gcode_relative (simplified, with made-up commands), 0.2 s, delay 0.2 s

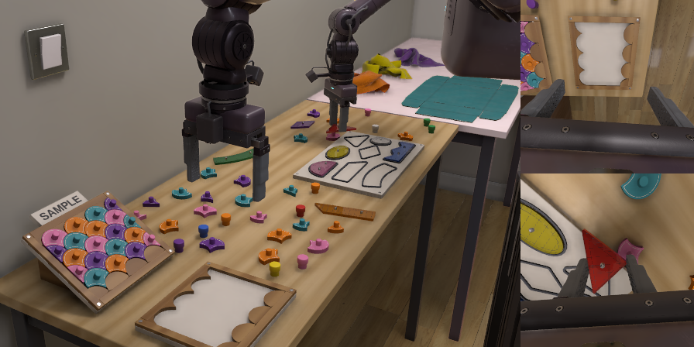R 356 -425 56, 0 0 -100, 52 -85 0, 49. L 463 408 236, 0 0 -100, -93 36 0, 110. Base. Camera 251 1197 609, 18 -90 -40, -98 -20 1

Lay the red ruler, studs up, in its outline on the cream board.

T1 G91 G1 X-9.4 Y-1.2 Z0.4 A0.0 B0.0 C8.1 S39.5
